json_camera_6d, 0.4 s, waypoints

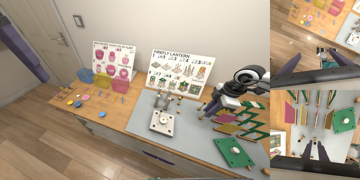R 406 127 506, 0 70 72, -34 68 -65, 24. L -300 -24 217, 0 70 71, 98 -16 15, 128. Base. Camera 542, 0 -70 -72
{"right": {"position": [0.406, 0.127, 0.506], "rotation": [0.940, 0.244, -0.239, -0.341, 0.676, -0.653], "gripper": 0.024}, "left": {"position": [-0.300, -0.024, 0.217], "rotation": [-0.220, -0.696, 0.684, 0.976, -0.155, 0.155], "gripper": 0.128}, "base": [0.000, 0.000, 0.000]}

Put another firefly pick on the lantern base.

{"right": {"position": [0.406, 0.122, 0.501], "rotation": [0.940, 0.244, -0.238, -0.341, 0.676, -0.653], "gripper": 0.008}, "left": {"position": [-0.300, -0.024, 0.217], "rotation": [-0.220, -0.696, 0.684, 0.976, -0.156, 0.155], "gripper": 0.128}, "base": [0.000, 0.000, 0.000]}
